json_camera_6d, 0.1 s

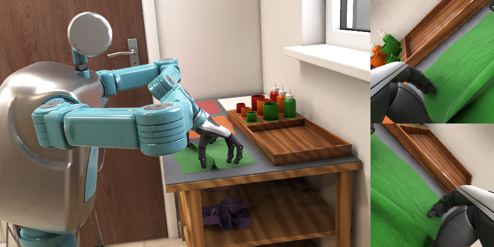R 96 107 1143, 10 95 28, 97 -16 19, 68, tips 15 3 124, 21 78 126, 4 95 125. L 50 58 1325, 10 96 27, -97 15 -19, 66, tips 15 -7 124, 21 -81 125, 4 -95 125. Base. Camera 442, -9 -96 -28
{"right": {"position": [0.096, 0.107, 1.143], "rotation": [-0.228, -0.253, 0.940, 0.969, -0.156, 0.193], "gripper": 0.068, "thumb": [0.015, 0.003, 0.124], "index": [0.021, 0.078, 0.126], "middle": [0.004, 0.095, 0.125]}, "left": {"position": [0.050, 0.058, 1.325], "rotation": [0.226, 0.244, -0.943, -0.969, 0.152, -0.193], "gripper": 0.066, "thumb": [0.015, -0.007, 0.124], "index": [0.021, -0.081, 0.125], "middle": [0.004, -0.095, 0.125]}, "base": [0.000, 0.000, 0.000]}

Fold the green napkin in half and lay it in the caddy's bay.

{"right": {"position": [0.095, 0.111, 1.144], "rotation": [-0.229, -0.250, 0.941, 0.970, -0.143, 0.198], "gripper": 0.026, "thumb": [0.017, 0.035, 0.121], "index": [0.021, 0.057, 0.121], "middle": [0.004, 0.083, 0.124]}, "left": {"position": [0.050, 0.062, 1.327], "rotation": [0.225, 0.248, -0.942, -0.970, 0.145, -0.194], "gripper": 0.022, "thumb": [0.017, -0.040, 0.119], "index": [0.021, -0.060, 0.121], "middle": [0.004, -0.082, 0.124]}, "base": [0.000, 0.000, 0.000]}
